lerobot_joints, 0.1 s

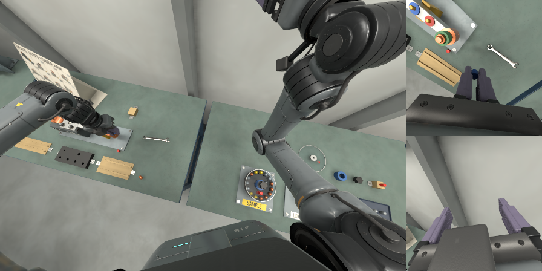R joints 44 5 -5 136 8 -97 -1, 538 -240 669, 99 0 -14, 0 -100 0, 94. L joints 98 51 -114 90 -72 5 -48, 515 359 213, 0 0 -100, 7 -100 0, 14. Torso joints 580. Base. Camera 211 -11 825, 30 -7 -95, -21 -98 0
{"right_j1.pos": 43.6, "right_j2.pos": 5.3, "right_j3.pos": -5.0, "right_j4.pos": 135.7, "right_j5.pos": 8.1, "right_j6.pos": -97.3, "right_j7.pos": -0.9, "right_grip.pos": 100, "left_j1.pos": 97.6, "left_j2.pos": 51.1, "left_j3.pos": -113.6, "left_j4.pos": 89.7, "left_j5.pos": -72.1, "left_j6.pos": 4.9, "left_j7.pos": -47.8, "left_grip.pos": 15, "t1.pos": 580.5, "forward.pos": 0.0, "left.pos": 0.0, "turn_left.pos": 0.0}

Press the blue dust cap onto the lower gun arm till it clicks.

{"right_j1.pos": 43.6, "right_j2.pos": 5.3, "right_j3.pos": -5.0, "right_j4.pos": 135.7, "right_j5.pos": 8.1, "right_j6.pos": -97.3, "right_j7.pos": -0.8, "right_grip.pos": 100, "left_j1.pos": 99.1, "left_j2.pos": 50.9, "left_j3.pos": -114.3, "left_j4.pos": 81.2, "left_j5.pos": -73.7, "left_j6.pos": 8.2, "left_j7.pos": -55.9, "left_grip.pos": 0, "t1.pos": 580.4, "forward.pos": 0.0, "left.pos": 0.0, "turn_left.pos": 0.0}
